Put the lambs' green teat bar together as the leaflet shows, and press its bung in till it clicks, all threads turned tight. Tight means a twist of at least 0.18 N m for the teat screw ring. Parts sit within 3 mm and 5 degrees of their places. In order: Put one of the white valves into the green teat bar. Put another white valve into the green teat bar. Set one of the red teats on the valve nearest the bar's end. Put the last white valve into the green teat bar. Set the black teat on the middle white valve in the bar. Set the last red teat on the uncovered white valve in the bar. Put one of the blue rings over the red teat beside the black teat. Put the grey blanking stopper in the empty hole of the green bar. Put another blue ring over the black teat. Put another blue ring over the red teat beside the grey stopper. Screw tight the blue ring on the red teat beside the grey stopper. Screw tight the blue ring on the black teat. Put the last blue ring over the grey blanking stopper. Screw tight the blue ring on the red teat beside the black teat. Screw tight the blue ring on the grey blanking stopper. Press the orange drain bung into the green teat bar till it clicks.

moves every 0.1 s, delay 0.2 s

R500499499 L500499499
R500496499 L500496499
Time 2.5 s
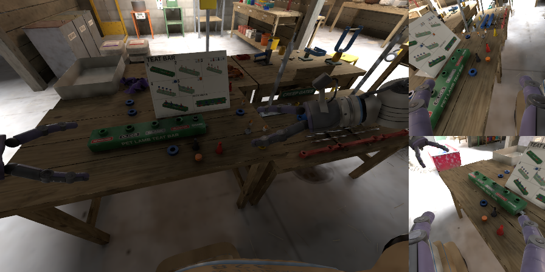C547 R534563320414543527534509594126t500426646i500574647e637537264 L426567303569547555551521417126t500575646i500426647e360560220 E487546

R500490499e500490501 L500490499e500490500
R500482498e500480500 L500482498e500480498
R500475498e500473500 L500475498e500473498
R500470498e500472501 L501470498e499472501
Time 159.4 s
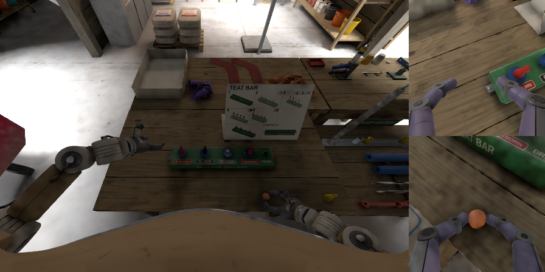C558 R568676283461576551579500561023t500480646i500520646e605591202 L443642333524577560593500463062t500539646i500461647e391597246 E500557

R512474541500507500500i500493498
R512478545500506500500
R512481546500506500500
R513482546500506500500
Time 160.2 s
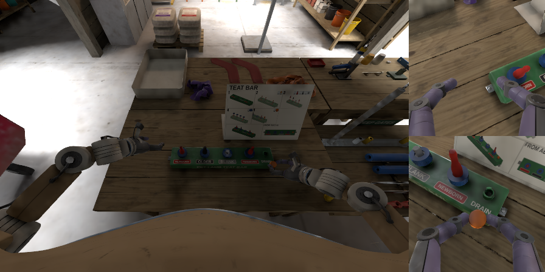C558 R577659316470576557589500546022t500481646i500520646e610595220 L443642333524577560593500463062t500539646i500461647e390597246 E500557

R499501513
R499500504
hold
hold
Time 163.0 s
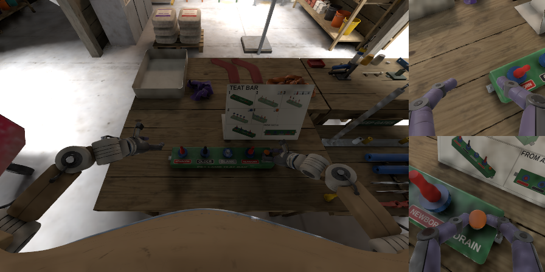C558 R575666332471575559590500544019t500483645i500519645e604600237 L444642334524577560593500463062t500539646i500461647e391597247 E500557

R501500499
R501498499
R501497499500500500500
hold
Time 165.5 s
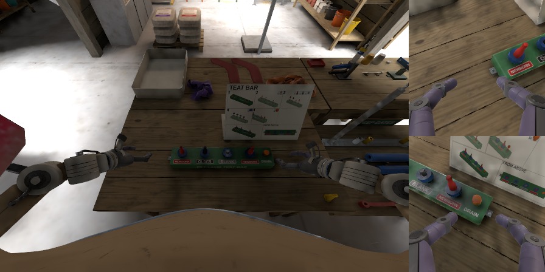C558 R582642314472576559590500543059t500462646i500537647e619587220 L433639320524577560593500463062t500539646i500461647e379590233 E500557

hold
hold
hold
hold
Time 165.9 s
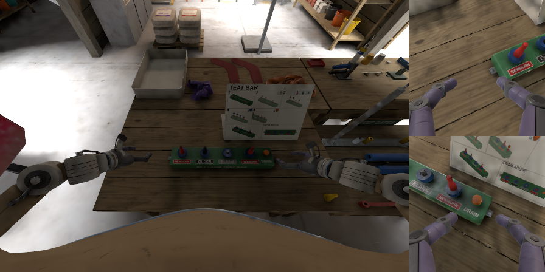C558 R582642314472576558590500543059t500462646i500537647e619587220 L433639320524577560593500463062t500539646i500461647e379590233 E500557

done
